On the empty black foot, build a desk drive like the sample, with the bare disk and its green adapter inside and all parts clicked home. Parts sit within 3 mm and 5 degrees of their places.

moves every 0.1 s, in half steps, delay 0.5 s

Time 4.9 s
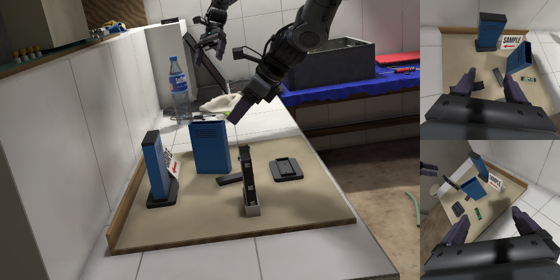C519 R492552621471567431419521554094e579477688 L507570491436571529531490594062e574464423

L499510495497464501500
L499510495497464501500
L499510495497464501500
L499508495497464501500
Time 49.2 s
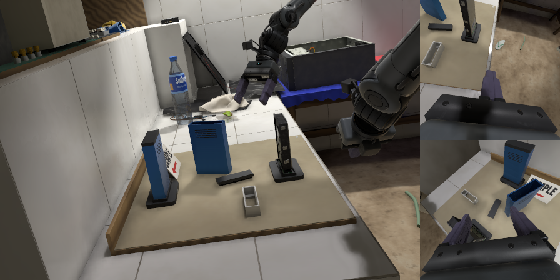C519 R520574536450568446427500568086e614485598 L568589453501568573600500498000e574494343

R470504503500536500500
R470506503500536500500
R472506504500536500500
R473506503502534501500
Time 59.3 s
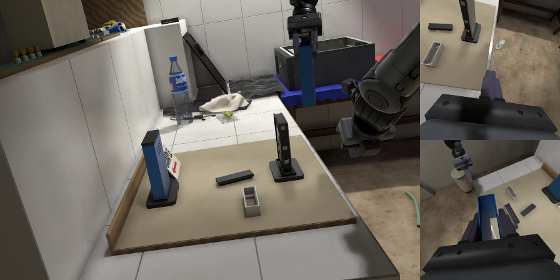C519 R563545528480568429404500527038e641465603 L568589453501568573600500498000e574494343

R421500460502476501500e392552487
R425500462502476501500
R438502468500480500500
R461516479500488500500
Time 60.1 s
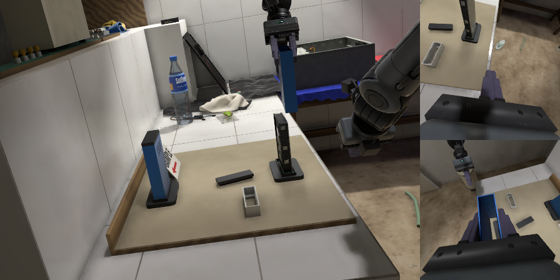C519 R545545519494568427400500507038e617477600 L567589453501569573600500498000e574494343

hold
hold
hold
R497498501
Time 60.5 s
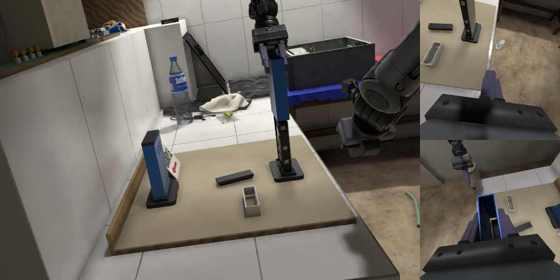C519 R540549516499568427400500501038e608481597 L568589453501569573600500498000e574494343

hold
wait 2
R502502501
R502506501
R500510500
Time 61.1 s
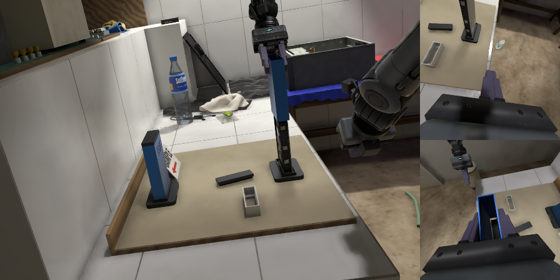C519 R540549517499568427400500501038e608481597 L568589453501568573600500498000e574494343

R498512499
R500510500
R500506500
hold
hold
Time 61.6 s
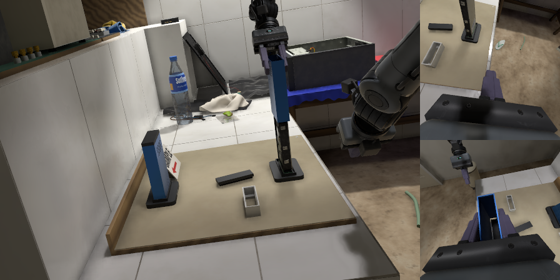C519 R540550517499568427400500501038e608481597 L568589453501568573600500498000e574494343

R500500500
hold
R500504500
R500524500
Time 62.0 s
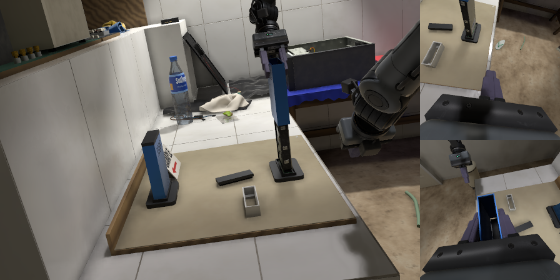C519 R540552516499568427400500501038e608482596 L568589453501568573600500498000e574494343

R500548500
R500568500
R500580500
R500584500
R500584500
R500580500
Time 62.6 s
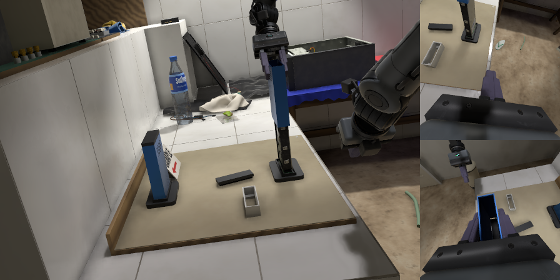C519 R540555516499568427400499501038e607483596 L568589453501568573600500498000e574494343

R500572500
R500554500
R500536500
R500524500
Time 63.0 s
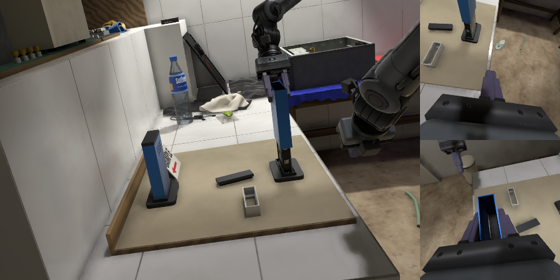C519 R540572517499568427400500501038e604489593 L568589453501569573600500498000e574494343

R501518498
R500510500
hold
hold
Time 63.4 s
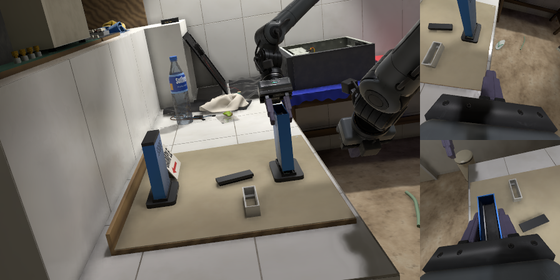C519 R540588517499568427400499501038e600497589 L568589453501569573600500498000e574494343

R502504497
R502500497
R502496497
hold
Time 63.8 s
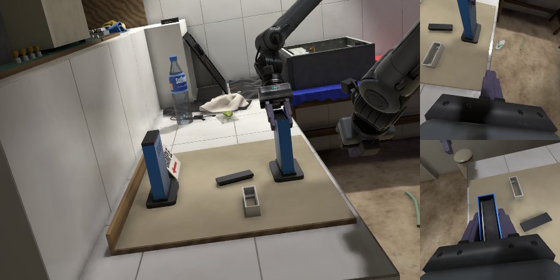C519 R540591517499568426400500501038e600498588 L567589453501568573600500498000e574494343

R499496497
hold
hold
R501498498500500500540
R501500498500500500540
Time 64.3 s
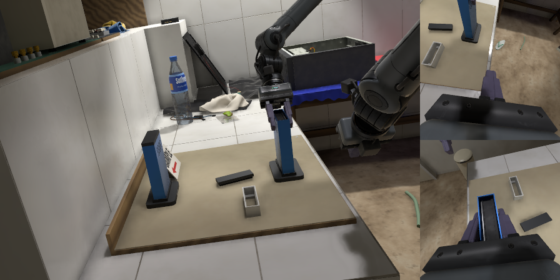C519 R540591517499568427400500501038e600498588 L567589453501568573600500498000e574494343

R501500498500500500540
R500498500500500500540
R500482512500500500540
R500464531502500501534
R500450547
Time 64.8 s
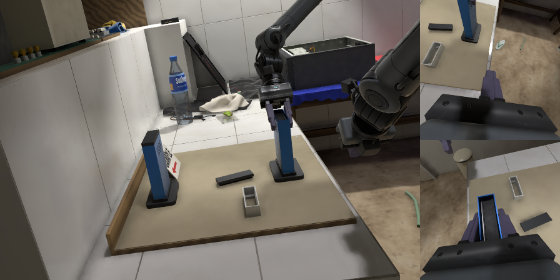C519 R540591517499568427400500501038e600498588 L567589453501568573600500498000e574494343

R498448550
R487460553501506498500
R472478558503514499500
R453500563504524500500
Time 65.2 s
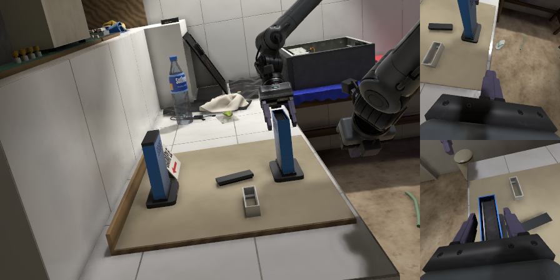C519 R540589517499568426400500501067e600497589 L568589452501569573600500498000e574494343

R439518568505530499500
R433528570508534498500
R430530570508536498500
R432530571508536498500
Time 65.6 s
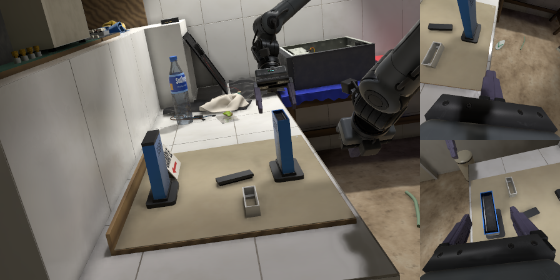C519 R539579528497569427400499503086e605490593 L568589453501568573600500498000e574494343

R435530571508536498500
R439530559509536496500
R446530540508536495500
R455530513507536497500
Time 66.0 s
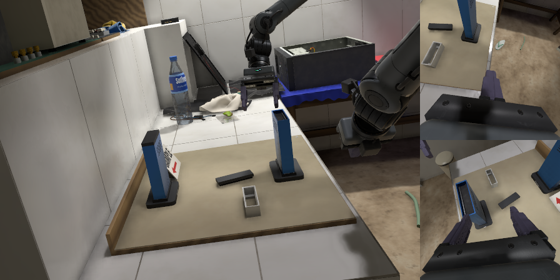C519 R526582543483572433403500525086e604491593 L568589453501568573600500498000e574494343

R467532492508536495500
R481530465508536495500
R490528443508536495500e505516496
R497528424506536494500
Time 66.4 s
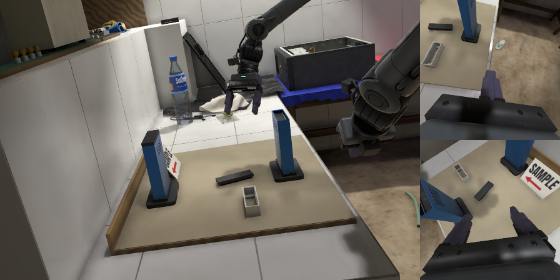C519 R512588558468576444413500550086e600495589 L568589453501568573600500498000e574494343

R502530415503536495500
R504530411503536495500
R506528411504536493500
R504526414504534493500
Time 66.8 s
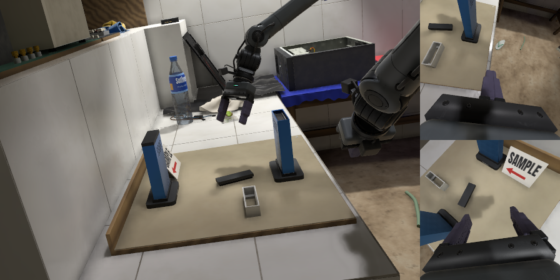C519 R504595557457580458430500572086e599500587 L568589453501568573600500498000e574494343

R502528422504530493500
R495534441503522495500
R489540461501514498500
R483544481
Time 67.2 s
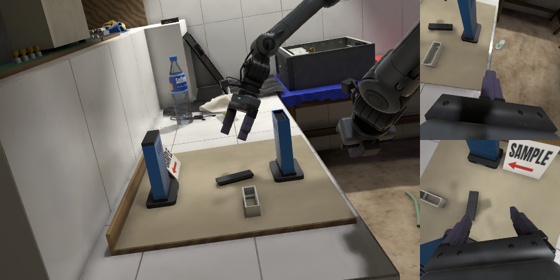C519 R504601539452583474453500588086e598506583 L568589453501569573600500498000e574494343

R482540494
R488524497500500500500
hold
hold
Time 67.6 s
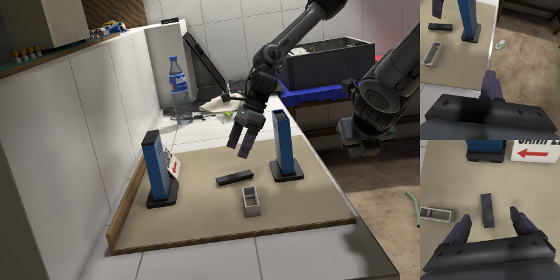C519 R504608523451586487474500596086e593514574 L567589453501569573600500498000e574494343

hold
hold
hold
hold
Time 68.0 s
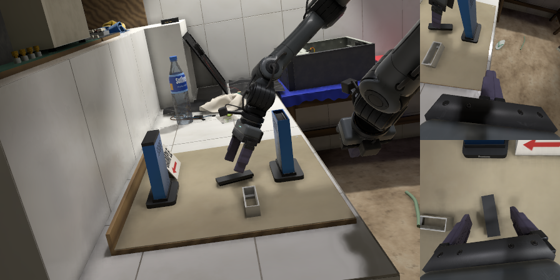C519 R501616520451586488477500597086e589519567 L567589453501569573600500498000e574494343

R496512500
R491524499
R490526497
R490522497
R492520498
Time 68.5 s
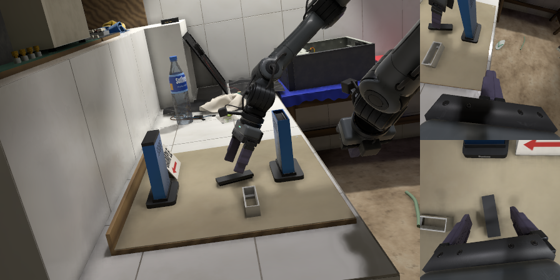C519 R501616520451586488476500597086e589519567 L568589453501568573600500498000e574494343

R492516498
R497510498
hold
hold
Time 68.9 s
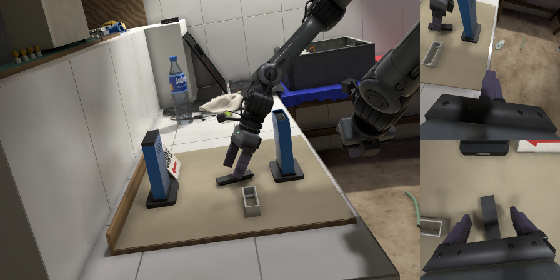C519 R499621519451587488476500597086e588520564 L568589453501569573600500498000e574494343

R499500502
hold
R498500499500500500460
R501500498500500500460
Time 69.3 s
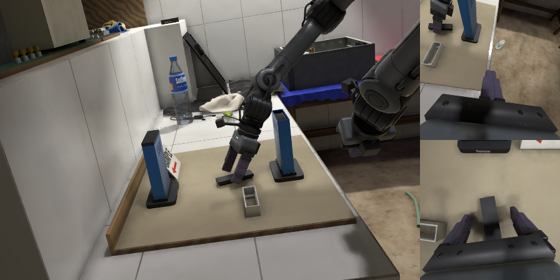C519 R498624519451586488476500597086e587522560 L567589453501569573600500498000e574494343

R501500498500500500460
R500500500500500500460
R500500500500500500460
R500500500500500500460
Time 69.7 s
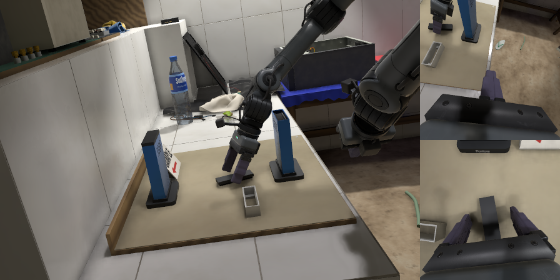C519 R498624519451586488476500597086e587522560 L568589453501568573600500498000e574494343

R500500500500500500460
hold
hold
hold
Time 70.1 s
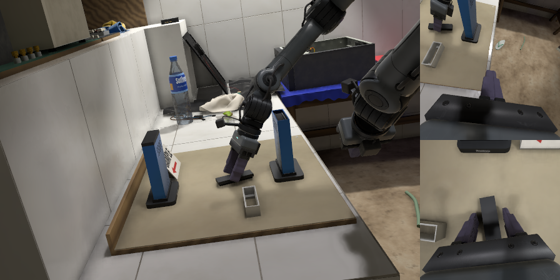C519 R498624519451586488476500597048e587522560 L568589453501568573600500498000e574494343

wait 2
R500482500
R500464500
R498450503
R499444502
R500450500
R500466500
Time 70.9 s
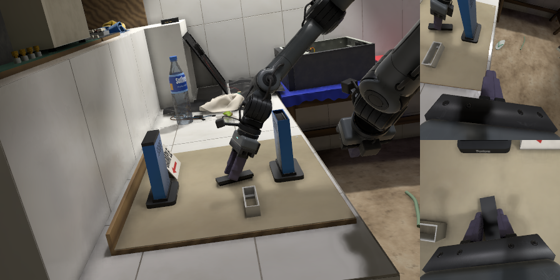C519 R498624519451586488476500597033e587522560 L568589453501568573600500498000e574494343

R499482497
hold
hold
R500500500
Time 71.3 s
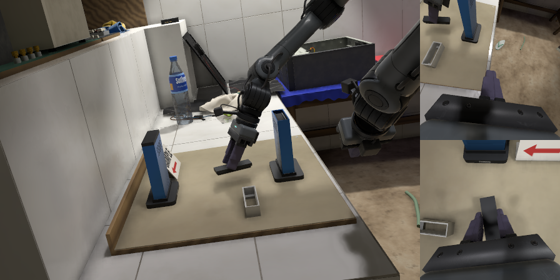C519 R498614519451586488477500597033e588518566 L568589453501568573600500498000e574494343

R502496504
R512480512500492500500
R524462522500482500500
R540442535500472500500
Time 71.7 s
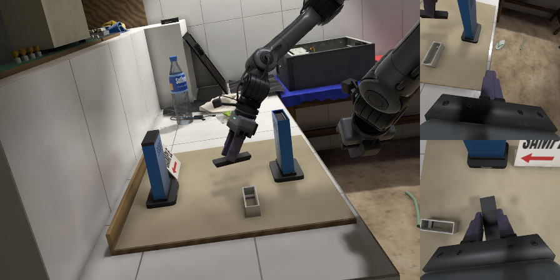C519 R498609519451586488476500597033e588516568 L568589453501568573600500498000e574494343

R550430541499466497500
R553424543499464497500
R553422543500462500500
R556430538500462500500
R559438530498462499500
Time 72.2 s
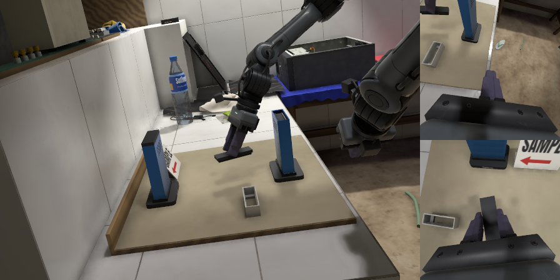C519 R500606520451586486472500596033e590513573 L567589452501569573600500498000e574494343

R560450520498462499500
R562462509498462499500
R566472499498462499500
R569482494500462500500
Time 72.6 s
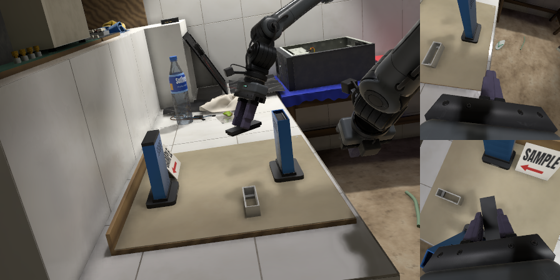C519 R512588531458587473446499584033e600500588 L567589453501568573600500498000e574494343

R571490491500462500500
R572496485499462497500
R571498482499464497500
R566500483500466500500
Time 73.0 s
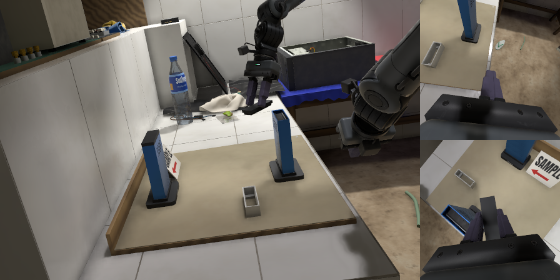C519 R526576536467586462424500565033e610489596 L568589453501568573600500498000e574494343

R554502488500472500500
R538500490500480500500
R520500493
R505500499
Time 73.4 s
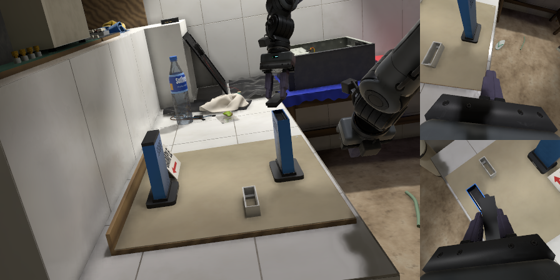C519 R542574533480587454408500540033e616484599 L568589453501568573600500498000e574494343

hold
hold
hold
R500500500
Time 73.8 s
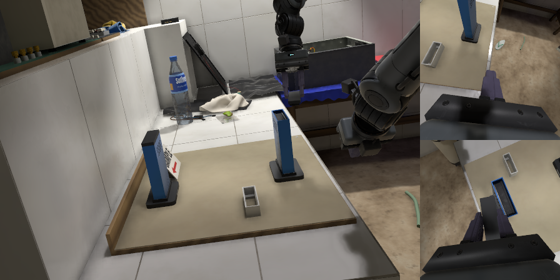C519 R553573530490587451402499520033e619483600 L568589453501568573600500498000e574494343

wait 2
R487500490500494500500
R471500478500488500500
R455500466500486500500
R447500459500484500500
R451502464500484500500
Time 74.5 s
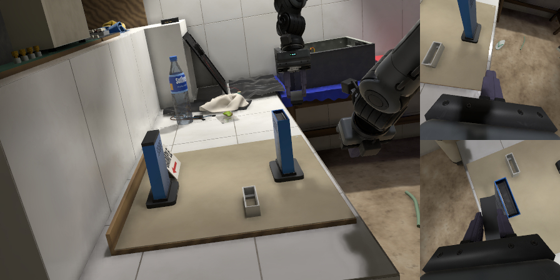C519 R554574530490587451402500519033e619482600 L568589453501568573600500498000e574494343

R461506472500486500500e446514473
R478516482500492500500
R491522492502496501500
R499516497
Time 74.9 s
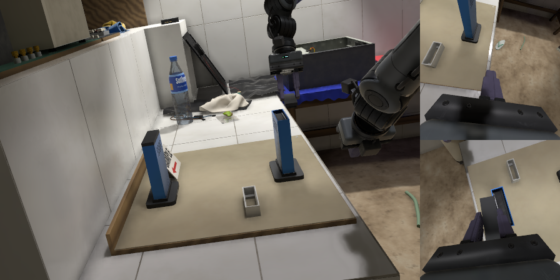C519 R547574525495586450401500510033e612487597 L567589453501569573600500498000e574494343

R500504500500500500500
hold
hold
R500504500
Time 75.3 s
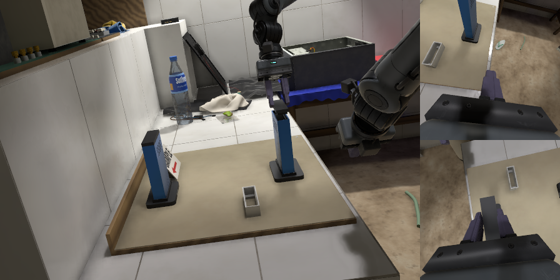C519 R540575519499586450400500502033e601491591 L567589453501569573600500498000e574494343

R500508500
R500510500
R499508502
R499506502
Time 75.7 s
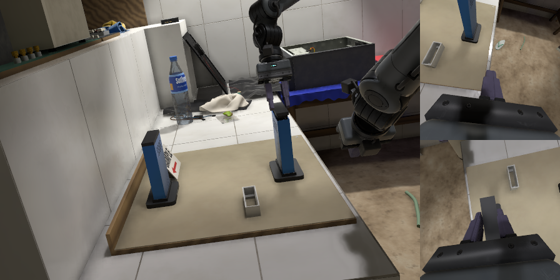C519 R540577519499587450400500501033e600492590 L568589453501568573600500498000e574494343

R498504499
hold
R500502500
hold
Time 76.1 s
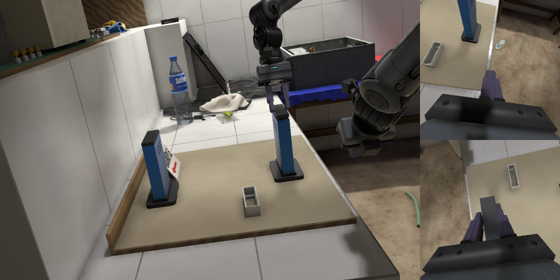C519 R540579519499587450400500501033e600493590 L568589453501568573600500498000e574494343

hold
R500506500
R500512500
R500516500
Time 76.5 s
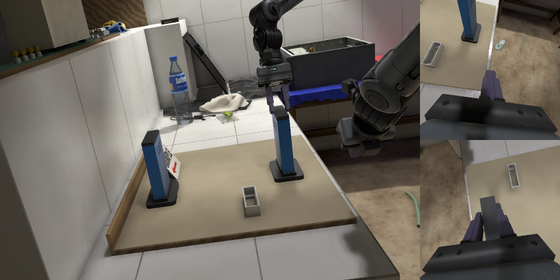C519 R540580519499587450400500501033e599493590 L568589453501568573600500498000e574494343

R500518500
R500518500
R500518500
hold
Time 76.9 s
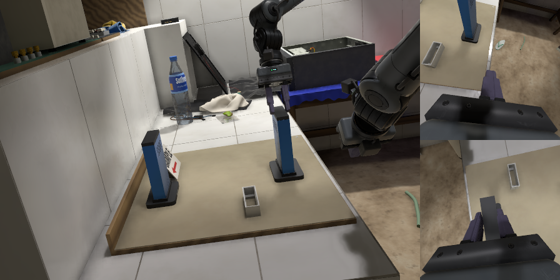C519 R540580519499586450400500501033e599493590 L568589453501568573600500498000e574494343

hold
R500510500
R500502500
R500500500
R498498499
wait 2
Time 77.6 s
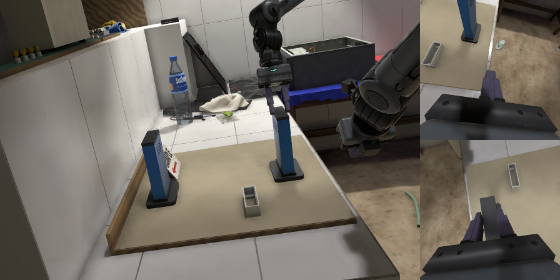C519 R540581519500586449400500501033e599493590 L568589453501568573600500498000e574494343

hold
R498500499500500500537 L500500500500500500540
L500500500500500500540
L498500499500500500540
R499498502 L498500499500500500540
R499482509 L498500499500500500540
R501464517 L500500500500500500540
R500452523 L502500501500500500539
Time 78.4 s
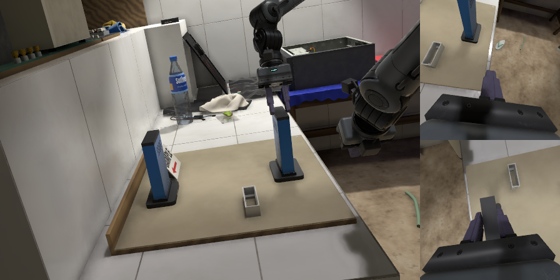C519 R540581519499586449400500501033e599493590 L568589453501568573600500498000e574494343

R501444526
R502438524
R500434523
R500432523
